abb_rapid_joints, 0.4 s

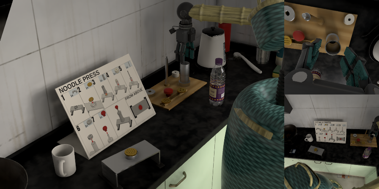R joints 113 47 71 83 -74 -91 -153, 844 -344 968, 0 0 -100, 11 -99 0, 60. Torso joints 500. Base. Camera -529 912 1770, 71 -51 -48, -60 -80 -3
MoveAbsJ [113.2,47.0,71.1,82.9,-74.2,-90.6,-153.1], vmax, fine, tool0;
g_MoveTo 60.4;
Set_torso [499.7];
Set_base [0.0,0.0,0.0];

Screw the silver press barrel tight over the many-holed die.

MoveAbsJ [113.3,46.8,70.8,82.4,-74.4,-90.7,-153.0], vmax, fine, tool0;
